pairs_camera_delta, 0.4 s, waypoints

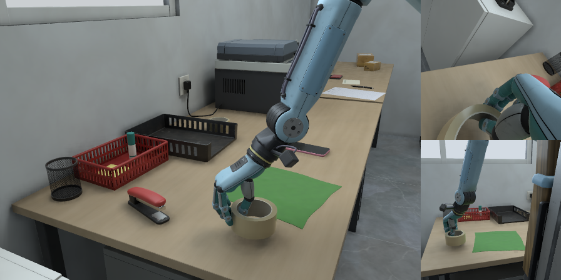R 51 169 791, 1 94 34, -99 6 -12, 6, tips 16 34 124, 23 55 126, 5 55 126, -12 48 120, -27 51 109. Camera 483, -2 -94 -35

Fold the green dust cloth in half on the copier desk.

position x=-3 y=+24 z=+3 grip=-6 thumb thumb_x=+2 thumb_y=+23 thumb_z=-9 index index_x=-3 index_y=-16 index_z=-7 middle middle_x=+0 middle_y=-7 middle_z=-3 ring ring_x=+0 ring_y=-2 ring_z=-1 little little_x=-1 little_y=+1 little_z=+0
